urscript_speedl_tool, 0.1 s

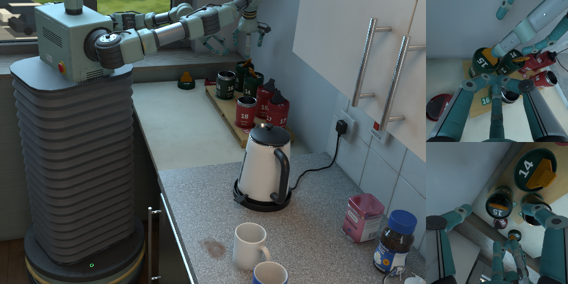R 198 730 2057, 7 97 22, -89 16 -43, 98, tips 0 -57 146, 50 29 146, -49 29 146. L 105 759 2076, 78 56 -26, 30 -71 -63, 0, tips 0 8 146, 7 -4 146, -6 -4 147. Base. Camera 1827, 3 51 86, 100 -6 0

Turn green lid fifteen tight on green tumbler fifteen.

speedl(in_tool([-0.030, 0.005, -0.002, 0.00, 0.05, -0.01]), a=5) # right
rq_move(79) # right
set_thumb([0.000, 0.000, 0.000]) # right
set_index([0.000, 0.000, 0.000]) # right
set_middle([0.000, 0.000, 0.000]) # right
speedl(in_tool([0.008, -0.017, -0.022, -0.04, 0.00, -0.03]), a=5) # left
rq_move(255) # left
set_thumb([0.000, 0.000, 0.000]) # left
set_index([0.000, 0.000, 0.000]) # left
set_middle([0.000, 0.000, 0.000]) # left
set_base([0.003, 0.006, 0.02])
